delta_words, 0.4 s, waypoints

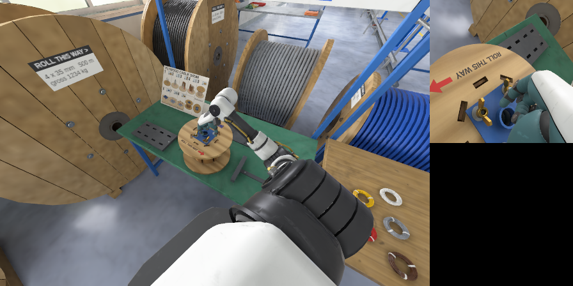R -32 536 491, 14 99 -1, -96 14 24, 35, tips 15 12 124, 15 81 125, 6 43 74, -10 40 66, -21 39 60. Base. Head -41 51. Camera 1546, 0 78 63, 100 0 0

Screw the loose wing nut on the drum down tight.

R right 7 up 6 away 7 tipnear 2 ccw 19 tipright 5t500499500m500500500r500500500l501500500 B500500500
